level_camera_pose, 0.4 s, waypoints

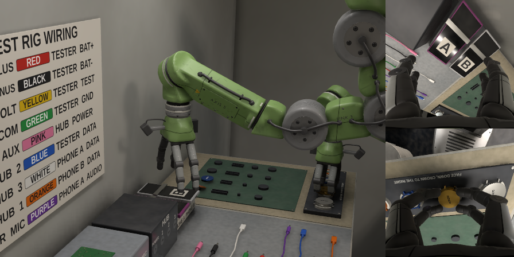R 383 587 1392, 0 100 0, -39 0 -92, 25, tips 19 -22 129, 18 19 130, -18 19 130, -18 -22 131. L -27 479 1218, 0 100 1, -37 -1 93, 126, tips 18 74 147, 18 -74 147, -18 -74 147, -18 74 147. Base. Camera 1412, 1 29 96, 100 -2 0
R596647598500600500461500408025t500500500i500500500m500500500r500500500 L493620554500600501463499593126t500500500i500500500m500500500r500500500 B500500500

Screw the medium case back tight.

R596647598500600500460500408010i500495498m500496498r500508497 L493620555500600500464500593126
